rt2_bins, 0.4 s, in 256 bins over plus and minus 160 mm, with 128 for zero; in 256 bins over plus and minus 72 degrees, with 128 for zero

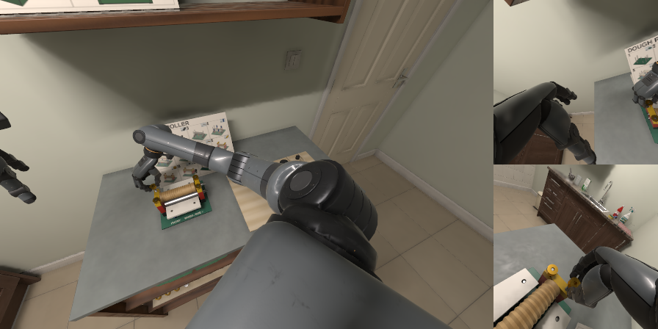R 648 -149 154, -6 3 -100, 25 97 2, 15, tips 17 32 123, 25 64 125, 6 63 124, -13 42 57. L 605 58 430, 0 0 -100, -100 0 0, 96, tips 17 13 122, 29 -106 123, 6 -107 125, -18 -107 121. Base. Head -53 47. Camera 99 -63 711, 41 -54 -73, -80 -61 0

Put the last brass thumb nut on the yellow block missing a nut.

0 128 128 124 130 133 128 254 128 128 128 128 128 128 128 128 128 128 128 128 128 128 128 128 128 128 0 128 128 128 128 128 128 128 128 128 128 128 128 128 128 128 128 128
